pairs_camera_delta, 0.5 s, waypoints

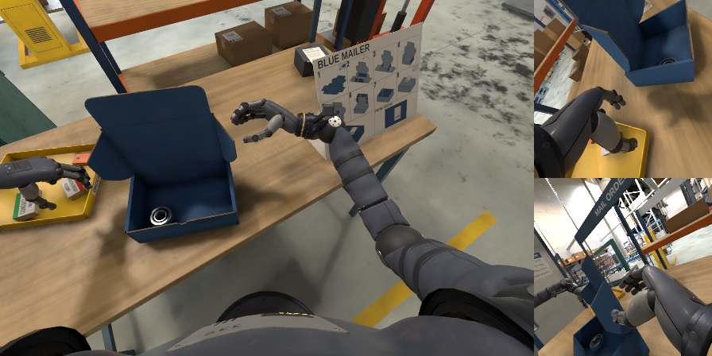R -60 -121 568, -87 49 -9, -49 -86 13, 45, tips 15 17 124, 21 77 125, 4 77 125, -12 77 121, -27 80 109. L -490 40 575, 0 54 84, -67 62 -40, 68, tips 15 -5 124, 23 -89 125, 6 -88 125, -10 -40 66, -22 -39 59. Base. Head -5 57. Camera 1428, 0 -54 -84

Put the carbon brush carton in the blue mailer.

R: position x=+0 y=+0 z=+0 grip=-1 thumb thumb_x=+0 thumb_y=+0 thumb_z=+0 index index_x=+0 index_y=+1 index_z=+0 middle middle_x=+0 middle_y=+0 middle_z=+0 ring ring_x=+0 ring_y=+0 ring_z=+0 little little_x=+0 little_y=+0 little_z=+0 | L: position x=-84 y=-58 z=+41 rotation rx=-0.2 ry=+0.9 rz=+1.7 grip=-1 thumb thumb_x=+0 thumb_y=+0 thumb_z=+0 index index_x=+0 index_y=+1 index_z=-1 middle middle_x=+0 middle_y=+0 middle_z=+0 ring ring_x=+0 ring_y=+0 ring_z=+0 little little_x=+0 little_y=+0 little_z=+0 | base forward=+0 left=+0 turn_left=+0.0
